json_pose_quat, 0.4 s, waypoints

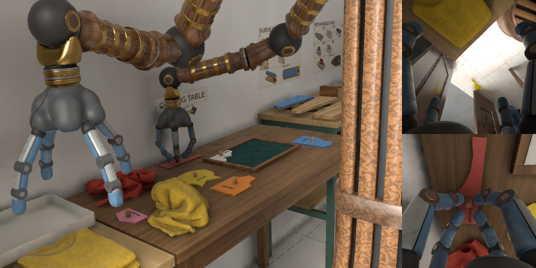R 728 -153 37, -1 0 -100, -71 70 0, 31, tips 0 -26 178, 26 0 179, 0 25 179, -26 0 179. L 302 516 241, 0 0 -100, 0 -100 0, 195, tips 0 110 179, 110 0 179, 0 -110 179, -110 0 179. Base. Camera -351 898 514, 65 -72 -26, -75 -66 -6
{"right": {"position": [0.728, -0.153, 0.037], "rotation": [0.003, 0.385, -0.923, 0.000], "gripper": 0.031, "thumb": [0.000, -0.026, 0.178], "index": [0.026, 0.000, 0.179], "middle": [0.000, 0.025, 0.179], "ring": [-0.026, 0.000, 0.179]}, "left": {"position": [0.302, 0.516, 0.241], "rotation": [0.001, -1.000, 0.000, 0.001], "gripper": 0.195, "thumb": [0.000, 0.110, 0.179], "index": [0.110, 0.000, 0.179], "middle": [0.000, -0.110, 0.179], "ring": [-0.110, 0.000, 0.179]}, "base": [0.000, 0.000, 0.000]}

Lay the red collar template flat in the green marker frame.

{"right": {"position": [0.728, -0.154, 0.027], "rotation": [0.000, 0.385, -0.923, 0.001], "gripper": 0.032, "middle": [0.000, 0.026, 0.179], "ring": [-0.026, 0.000, 0.178]}, "left": {"rotation": [0.002, -1.000, 0.000, 0.001]}}
